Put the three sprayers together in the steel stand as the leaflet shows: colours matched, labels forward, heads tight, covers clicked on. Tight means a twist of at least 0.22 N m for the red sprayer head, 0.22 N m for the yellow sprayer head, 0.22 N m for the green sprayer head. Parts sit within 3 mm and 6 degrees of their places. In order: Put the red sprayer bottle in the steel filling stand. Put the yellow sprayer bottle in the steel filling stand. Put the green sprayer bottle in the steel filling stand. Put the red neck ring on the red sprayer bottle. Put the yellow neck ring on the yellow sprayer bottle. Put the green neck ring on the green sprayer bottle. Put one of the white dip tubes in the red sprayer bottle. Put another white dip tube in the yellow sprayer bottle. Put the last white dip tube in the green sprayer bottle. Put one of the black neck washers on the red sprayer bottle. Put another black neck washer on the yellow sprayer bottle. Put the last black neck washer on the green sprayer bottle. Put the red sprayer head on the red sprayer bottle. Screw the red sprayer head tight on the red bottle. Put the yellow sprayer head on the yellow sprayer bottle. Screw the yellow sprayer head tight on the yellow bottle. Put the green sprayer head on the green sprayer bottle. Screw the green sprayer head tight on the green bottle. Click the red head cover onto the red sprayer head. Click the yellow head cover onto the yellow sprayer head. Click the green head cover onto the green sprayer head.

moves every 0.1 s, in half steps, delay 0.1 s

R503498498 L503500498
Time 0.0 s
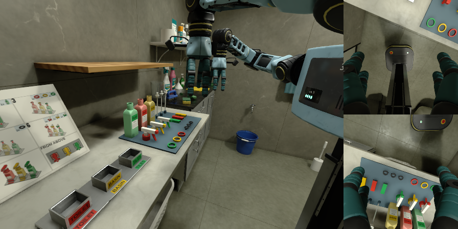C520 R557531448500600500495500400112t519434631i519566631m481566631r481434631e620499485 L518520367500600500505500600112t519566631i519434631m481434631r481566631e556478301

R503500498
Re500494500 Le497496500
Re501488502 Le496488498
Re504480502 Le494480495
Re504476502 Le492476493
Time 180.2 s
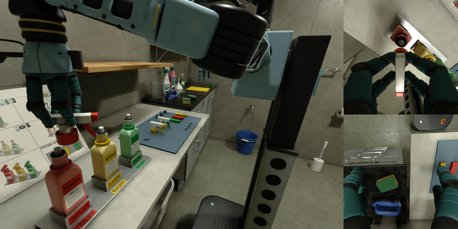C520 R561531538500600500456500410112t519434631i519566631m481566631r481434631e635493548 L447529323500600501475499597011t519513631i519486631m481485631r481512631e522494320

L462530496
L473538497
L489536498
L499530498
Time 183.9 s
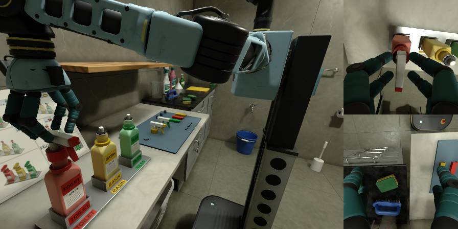C520 R561531538500600500456500410112t519434631i519566631m481566631r481434631e635493548 L441535322499600500527500596025t519520631i519480631m481480631r481520631e517497323

L503488500500380500500
L502496499500370500500
L503498500500368500500
L503498500500366500500
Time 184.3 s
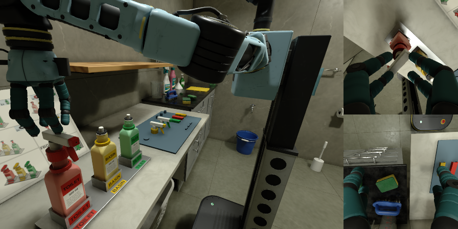C520 R561531538500600500456500410112t519434631i519566631m481566631r481434631e635493548 L441533322500600500464500593025t519520631i519480631m481480631r481520631e516496324

L503498500500366500500
L503500500500366500500
L503500500500368500500
L503500500500368500500
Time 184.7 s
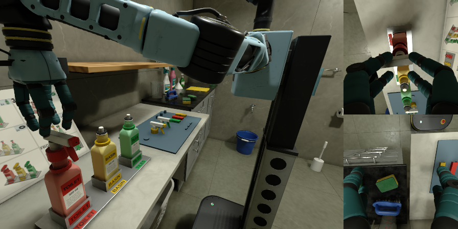C520 R561531538500600500456500410112t519434631i519566631m481566631r481434631e635493548 L441533322500600500410500543025t519520631i519480631m481480631r481520631e516497324

L503498500500368500500
L503498500500366500500
L503498500500366500500
L503498500500366500500
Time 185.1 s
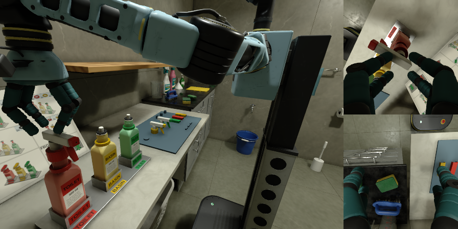C520 R561531538500600500456500410112t519434631i519566631m481566631r481434631e635493548 L441533322500600500404500471025t519520631i519480631m481480631r481520631e516497324

L503498500500366500500
L503502500500374500500
L503520500500414500500
L503538500500466500500
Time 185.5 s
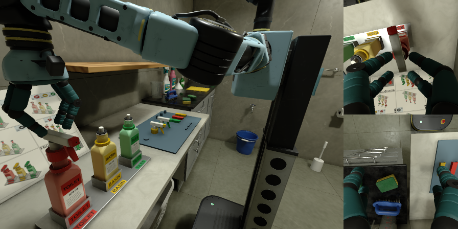C520 R561531538500600500456500410112t519434631i519566631m481566631r481434631e635493548 L441533322500600500448500414025t519520631i519480631m481480631r481520631e515497324

L504538499500536500500
L503524498500590500500
L503508500501626502500
L503500500500640500500
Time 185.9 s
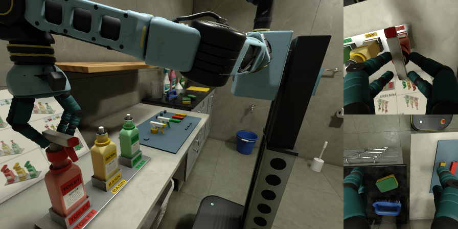C520 R561531538500600500456500410112t519434631i519566631m481566631r481434631e635493548 L441538322500600500433500426025t519520631i519479631m481480631r481520631e517498324

L503500500500646500500i500501500
L503500500500646500500
L502500499500646500500r500499500
L502500499500646500500i500502499
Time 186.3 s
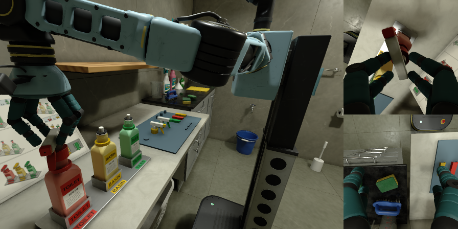C520 R561531538500600500456500410112t519434631i519566631m481566631r481434631e635493548 L441538322500600500400500497026t519520631i519479631m481480631r481521631e517498324

L502500499500646500500
L503500500500646500500i500503499
L503500500500646500500i500503500
L503500500500646500500r500498500
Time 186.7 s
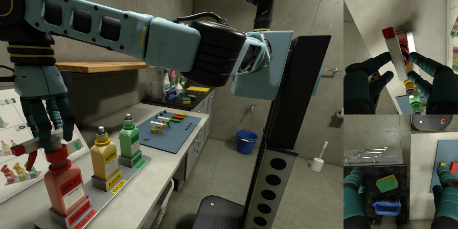C520 R561531538500600500456500410112t519434631i519566631m481566631r481434631e635493548 L441539322500600500429500571025t519520631i519479631m481480631r481521631e516498324

L503498500500646500500
L503498500500646500500
L503500500500646500500
L502500499501640502500
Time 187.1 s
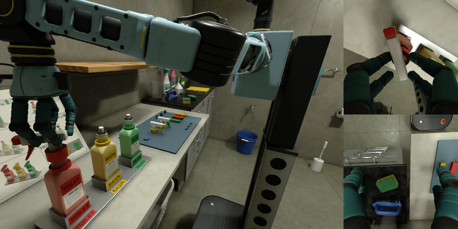C520 R561531538500600500456500410112t519434631i519566631m481566631r481434631e635493548 L441539322500600500503500600024t519520631i519480631m481480631r481521631e517498324

L502500499501602502500
L503498500500558500500
L503498500500522500500i500502499
Lr500498499
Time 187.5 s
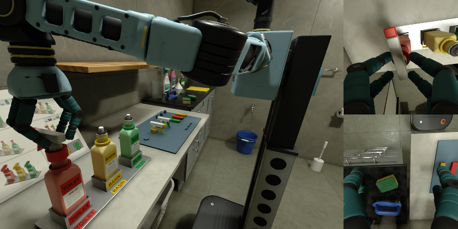C520 R561531538500600500456500410112t519434631i519566631m481566631r481434631e635493548 L441539322500600500554500584024t519520631i519480631m481480631r481521631e517498323

Lr500497499
hold
L503488500500492500500
L503466500500480500500
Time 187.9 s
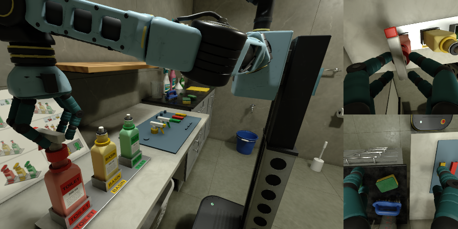C520 R561531538500600500456500410112t519434631i519566631m481566631r481434631e635493548 L441539322500600500555500583024t519520631i519480631m481480631r481520631e517498323

L503456500500452500500
L503466500500414500500e491492504
L503482500500384500500i500499500r500501500
L503494500500366500500
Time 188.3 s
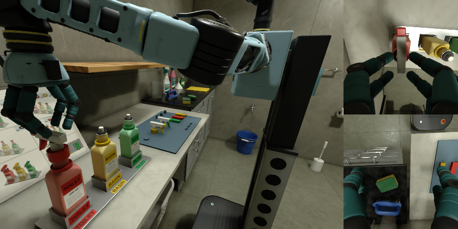C520 R561531538500600500456500410112t519434631i519566631m481566631r481434631e635493548 L441533322500600500528500596023t519520631i519481631m481480631r481518631e516497324

L503498500500360500500
L503498500500358500500
L503498500500356500500
L503498500500356500500
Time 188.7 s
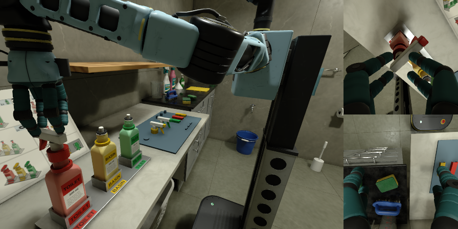C520 R561531538500600500456500410112t519434631i519566631m481566631r481434631e635493548 L441533322500600500452500588024t519520631i519480631m481480631r481519631e516497324

L503500500500356500500
L503498500500358500500
L503498500500358500500
L503498500500358500500
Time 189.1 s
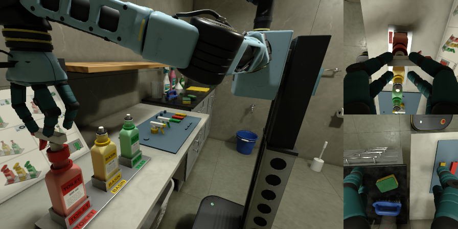C520 R561531538500600500456500410112t519434631i519566631m481566631r481434631e635493548 L441533322500600500403500526024t519520631i519480631m481480631r481520631e516497324

L503500500500358500500
L503500500500356500500
L503498500500356500500
L503498500500356500500
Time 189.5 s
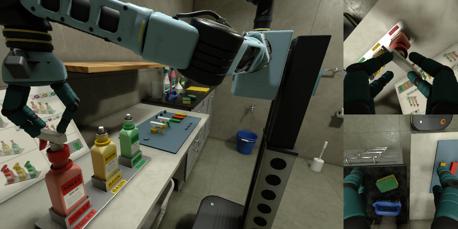C520 R561531538500600500456500410112t519434631i519566631m481566631r481434631e635493548 L441533322500600500414500449024t519520631i519480631m481480631r481520631e516497324

L503510500500384500500
L503532500500432500500
L504540499500500500500
L504530499500566500500
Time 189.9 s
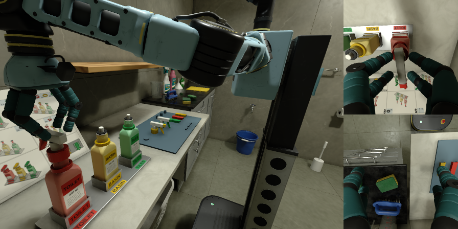C520 R561531538500600500456500410112t519434631i519566631m481566631r481434631e635493548 L441536322500600500457500410024t519520631i519480631m481480631r481520631e516498324

L503514500500612500500
L503504500500634500500
L503502500500642500500
L503500500500646500500
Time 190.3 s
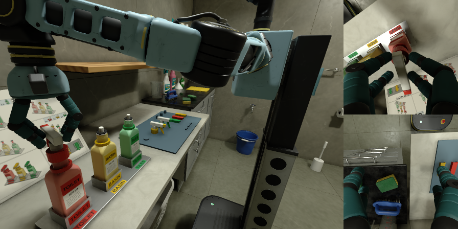C520 R561531538500600500456500410112t519434631i519566631m481566631r481434631e635493548 L441539322500600500414500448025t519520631i519479631m481480631r481520631e517498323

L502500499500646500500
L502500499500646500500
L502500499500646500500i500501500
L503500500500646500500
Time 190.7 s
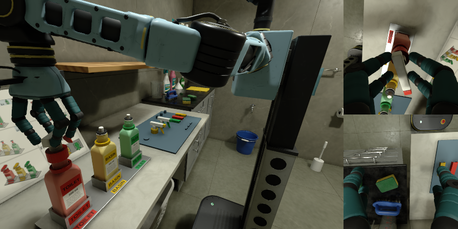C520 R561531538500600500456500410112t519434631i519566631m481566631r481434631e635493548 L441539322500600500404500527025t519520631i519479631m481480631r481520631e517498324

L503500500500646500500i500502501r500500501
L503500500500646500500
L502500499501646502500
L502500499501646502500r500499500
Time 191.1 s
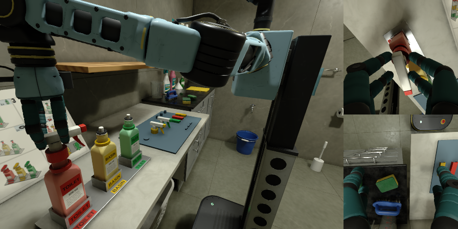C520 R561531538500600500456500410112t519434631i519566631m481566631r481434631e635493548 L442539322500600500454500589025t519520631i519479632m481480631r481521632e517498324

L502500499500646500500i500502499
L503500500500648500500i500502499r500498499
L503500500500622500500
L503498500500578500500r500497499
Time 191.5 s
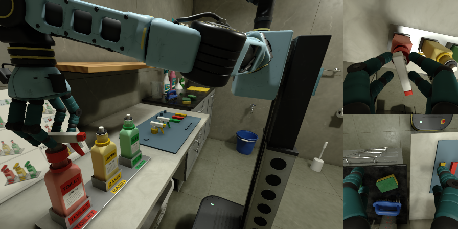C520 R561531538500600500456500410112t519434631i519566631m481566631r481434631e635493548 L441539322500600500534500594024t519520631i519480632m481480631r481521632e517498324

hold
hold
L503498500500504500500
hold
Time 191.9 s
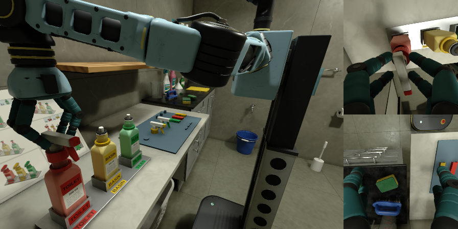C520 R561531538500600500456500410112t519434631i519566631m481566631r481434631e635493548 L441539322500600500555500583024t519520631i519480631m481480631r481521631e517498323

Li500502499r500497499
L503494500501498502500
L503476500501486502500
L503458500500468500500
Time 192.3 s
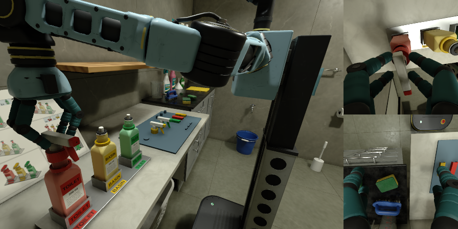C520 R561531538500600500456500410112t519434631i519566631m481566631r481434631e635493548 L441539322500600500555500584024t519520631i519480631m481480631r481520631e517498323

L503460500500432500500
L501474502500398500500i500501500r500499500
L503490500500372500500i500499500r500501500e497494500
L503496500500362500500
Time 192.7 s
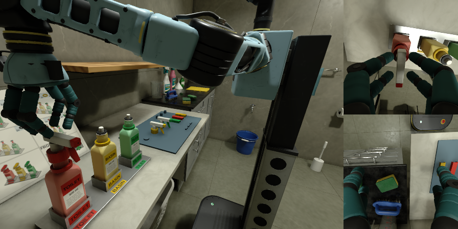C520 R561531538500600500456500410112t519434631i519566631m481566631r481434631e635493548 L441533322500600500519500598023t519520631i519482631m481480631r481518631e516498324

L504498499500358500500
L503498500500358500500
L503498500500358500500
L503498500500358500500
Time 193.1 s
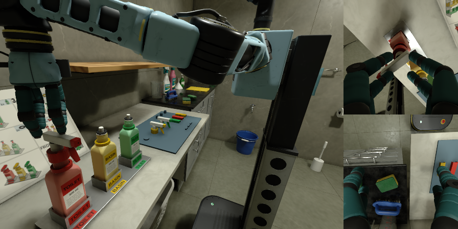C520 R561531538500600500456500410112t519434631i519566631m481566631r481434631e635493548 L441533322500600500443500582024t519520631i519480631m481480631r481519631e516497324

L503498500500356500500
L503498500500356500500
L503500500500356500500
L503500500500358500500
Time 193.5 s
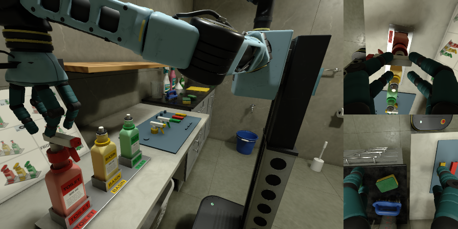C520 R561531538500600500456500410112t519434631i519566631m481566631r481434631e635493548 L441533322500600500401500516024t519520631i519480631m481480631r481519631e516497324

L503500500500358500500
L503498500500358500500
L503498500500358500500
L503502500500366500500
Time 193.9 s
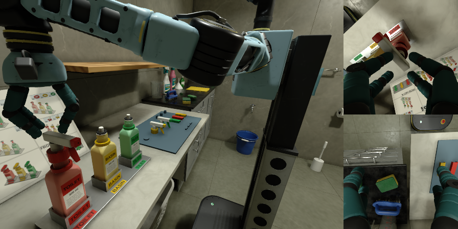C520 R561531538500600500456500410112t519434631i519566631m481566631r481434631e635493548 L441533322500600500420500441024t519520631i519480631m481480631r481519631e516498324

L503520500500406500500
L503538500500462500500
L504536499500534500500
L504524499500590500500
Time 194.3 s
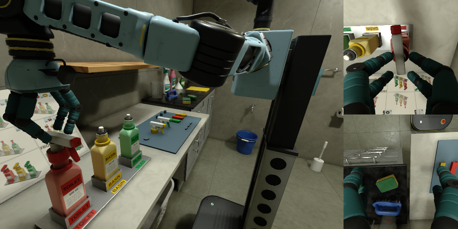C520 R561531538500600500456500410112t519434631i519566631m481566631r481434631e635493548 L441537322500600500455500411024t519520631i519480631m481480631r481519631e516498324

L503508500500626500500
R503500500 L503502500500640500500
L503500500500644500500
L502500499500646500500i500501500
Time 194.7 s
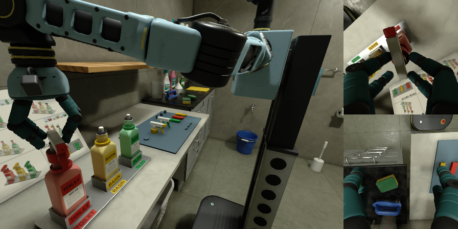C520 R561531538500600500456500410112t519434631i519566631m481566631r481434631e635493548 L441539322500600500410500457025t519520631i519479631m481480631r481520631e517498323

L502500499500646500500r500500501
L502500499500646500500
L503500500500646500500
L503500500500646500500i500501500r500499500
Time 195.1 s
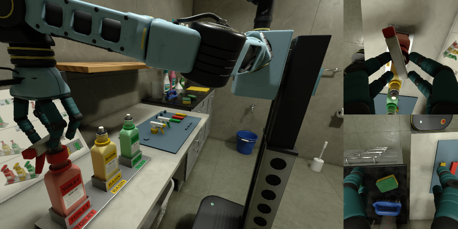C520 R561531538500600500456500410112t519434631i519566631m481566631r481434631e635493548 L441539322500600500407500537025t519520631i519479631m481480631r481521632e517498324

L503500500500646500500
L502500499500646500500i500502500
L502500499501646502500r500498499
L503500500501648502500
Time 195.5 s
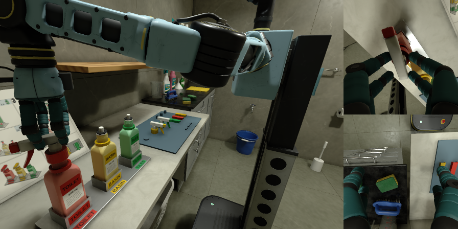C520 R561531538500600500456500410112t519434631i519566631m481566631r481434631e635493548 L441539322500600500463500593025t519520631i519479631m481480631r481521632e517498324

L503500500500648500500
L503500500500640500500i500502500
L502500499500600500500
L502498499500556500500
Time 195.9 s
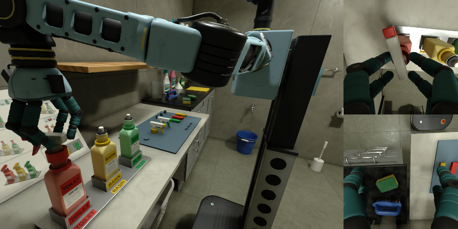C520 R561531538500600500456500410112t519434631i519566631m481566631r481434631e635493548 L442539322500600500542500591025t519520631i519479631m481480631r481521631e517498323

Li500502500r500498499
L503498500i500502500
Lr500497500
Lr500497500
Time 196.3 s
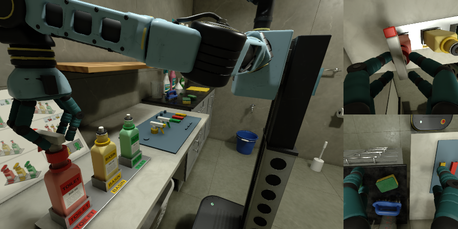C520 R561531538500600500456500410112t519434631i519566631m481566631r481434631e635493548 L441539322500600500555500583024t519520631i519480632m481480631r481521631e517498323

L503488500500492500500
L503466500500480500500i500502499
L503458500500452500500
L503466500501414502500r500498499
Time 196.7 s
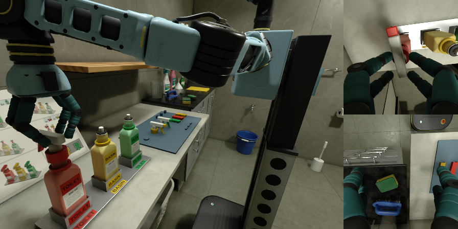C520 R561531538500600500456500410112t519434631i519566631m481566631r481434631e635493548 L441537322500600500550500587024t519520631i519481631m481480631r481519631e516498324

L503482500500384500500i500499500r500500499
L503492500500366500500r500501500
L503498500500360500500
L503498500500358500500
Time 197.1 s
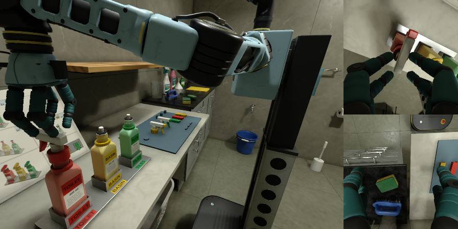C520 R561531538500600500456500410112t519434631i519566631m481566631r481434631e635493548 L441534322500600500490500599023t519520631i519481631m481480631r481519631e515498325

L503498500500356500500r500501500
L503498500500356500500
L503498500500356500500e500496497
L503500500500358500500
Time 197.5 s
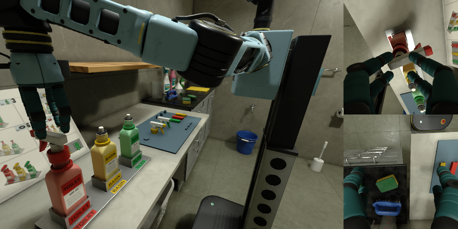C520 R561531538500600500456500410112t519434631i519566631m481566631r481434631e635493548 L441534322500600500421500562024t519520631i519480631m481480631r481520631e515498325

L503498500500358500500
L503498500500358500500
L503498500500358500500
L503498500500356500500
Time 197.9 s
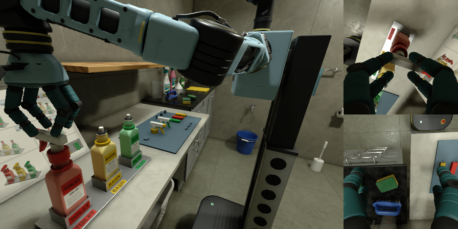C520 R561531538500600500456500410112t519434631i519566631m481566631r481434631e635493548 L441534322500600500401500487024t519520631i519480631m481480631r481520631e516498324

L503500500500356500500
L503500500500356500500
L503510500500384500500
L504532499500432500500
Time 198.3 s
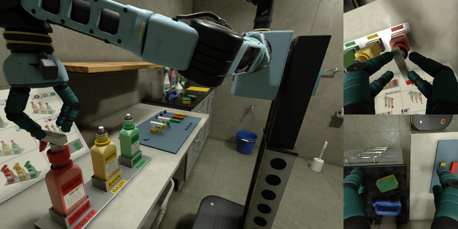C520 R561531538500600500456500410112t519434631i519566631m481566631r481434631e635493548 L441534322500600500441500419024t519520631i519480631m481480631r481520631e516498324

L504540499500500500500
L504532499500566500500
L503514500500612500500
L503502500500634500500
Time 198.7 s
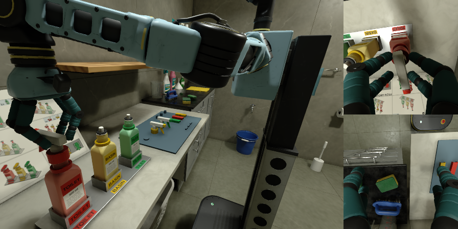C520 R561531538500600500456500410112t519434631i519566631m481566631r481434631e635493548 L441539322500600500440500420024t519520631i519480631m481480631r481520631e517498323

L503500500500642500500
L503500500500646500500
L503500500500646500500
L502500499500646500500
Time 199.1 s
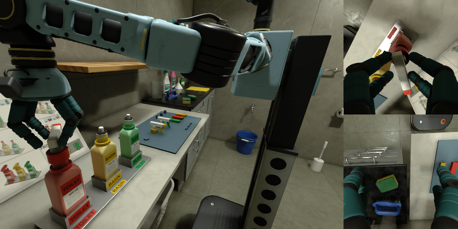C520 R561531538500600500456500410112t519434631i519566631m481566631r481434631e635493548 L442539322500600500401500487025t519520631i519479631m481480631r481521631e517499323

L502500499500646500500
L502500499500646500500
L503500500500646500500i500502499
L503500500501646502500
